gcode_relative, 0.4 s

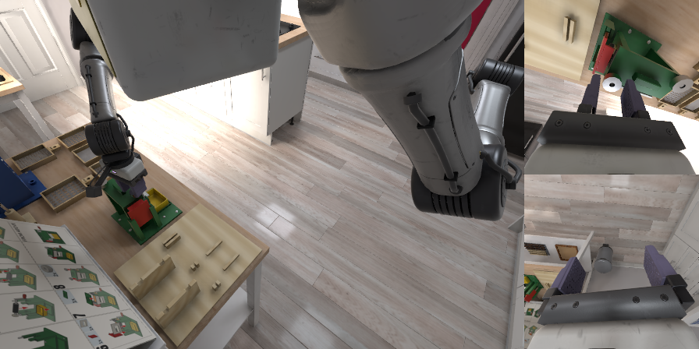R 575 -235 314, 3 7 -100, 52 -85 -5, 94. L -127 191 171, 0 0 -100, -51 86 0, 35. Base. Camera -111 -393 721, 41 56 -72, 82 -57 3

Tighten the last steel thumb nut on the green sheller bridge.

T2 G91 G1 X0.0 Y-0.3 Z0.0 A0.1 B0.1 C50.6 S35.1
